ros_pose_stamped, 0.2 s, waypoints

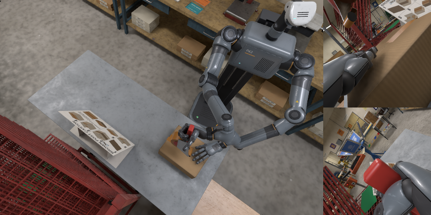R 772 -234 449, 87 -48 -8, -48 -83 -29, 24, tips 17 -7 123, 24 34 75, 6 33 75, -12 30 72. L 665 -46 66, 31 -23 -92, -75 54 -39, 23, tips 58 -103 74, 33 -140 100, 6 -147 107, -21 -140 102. Base. Camera 1035 -256 1299, -40 -12 -91, -42 90 7
right_pose: {position: {x: 0.7720, y: -0.2335, z: 0.4489}, orientation: {x: 0.676, y: -0.287, z: 0.675, w: 0.071}}
right_gripper: {position: 0.0245}
right_thumb: {thumb_x: 0.0172, thumb_y: -0.0074, thumb_z: 0.1233}
right_index: {index_x: 0.0236, index_y: 0.0339, index_z: 0.0752}
right_middle: {middle_x: 0.0056, middle_y: 0.0333, middle_z: 0.0750}
right_ring: {ring_x: -0.0121, ring_y: 0.0301, ring_z: 0.0724}
left_pose: {position: {x: 0.6647, y: -0.0461, z: 0.0656}, orientation: {x: -0.448, y: 0.872, z: -0.175, w: 0.090}}
left_gripper: {position: 0.0234}
left_thumb: {thumb_x: 0.0581, thumb_y: -0.1033, thumb_z: 0.0738}
left_index: {index_x: 0.0330, index_y: -0.1399, index_z: 0.0997}
left_middle: {middle_x: 0.0056, middle_y: -0.1466, middle_z: 0.1073}
left_ring: {ring_x: -0.0214, ring_y: -0.1401, ring_z: 0.1023}
base: {forward: 0.0000, left: 0.0000, turn_left: 0.000}

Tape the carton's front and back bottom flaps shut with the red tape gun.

right_pose: {position: {x: 0.8108, y: -0.1899, z: 0.4591}, orientation: {x: 0.650, y: -0.224, z: 0.726, w: -0.011}}
right_thumb: {thumb_x: 0.0174, thumb_y: -0.0073, thumb_z: 0.1229}
right_index: {index_x: 0.0236, index_y: 0.0347, index_z: 0.0725}
right_middle: {middle_x: 0.0056, middle_y: 0.0342, middle_z: 0.0717}
right_ring: {ring_x: -0.0120, ring_y: 0.0308, ring_z: 0.0685}
left_pose: {position: {x: 0.6561, y: -0.0807, z: 0.0702}, orientation: {x: -0.438, y: 0.876, z: -0.179, w: 0.090}}
left_gripper: {position: 0.0275}
left_thumb: {thumb_x: 0.0576, thumb_y: -0.1030, thumb_z: 0.0738}
left_index: {index_x: 0.0330, index_y: -0.1420, index_z: 0.0975}
left_middle: {middle_x: 0.0056, middle_y: -0.1526, middle_z: 0.1016}
left_ring: {ring_x: -0.0215, ring_y: -0.1445, ring_z: 0.0968}
base: {forward: -0.0001, left: 0.0000, turn_left: -0.001}
